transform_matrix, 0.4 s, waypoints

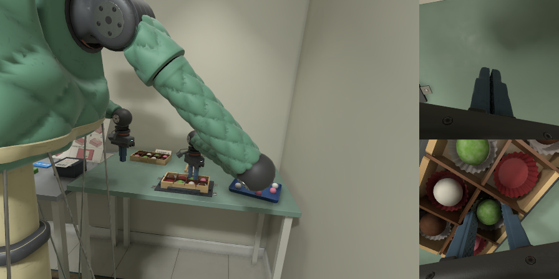R 575 -336 41, 0 0 -100, 62 79 0, 33. L 479 5 123, 0 0 -100, 26 97 0, 2. Base. Camera -492 -586 541, 95 16 -26, 19 -98 9
right matrix: -0.788 0.616 -0.002 0.575 0.616 0.788 0.003 -0.336 0.003 0.001 -1.000 0.041; gripper: 0.033
left matrix: -0.965 0.261 -0.003 0.479 0.261 0.965 0.002 0.005 0.003 0.002 -1.000 0.123; gripper: 0.002
base: 0.000 0.000 0.000

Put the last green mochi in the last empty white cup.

right matrix: -0.787 0.617 -0.002 0.575 0.617 0.787 0.003 -0.336 0.004 0.001 -1.000 0.055
left matrix: -0.965 0.261 -0.002 0.479 0.261 0.965 0.002 0.004 0.003 0.001 -1.000 0.123; gripper: 0.006
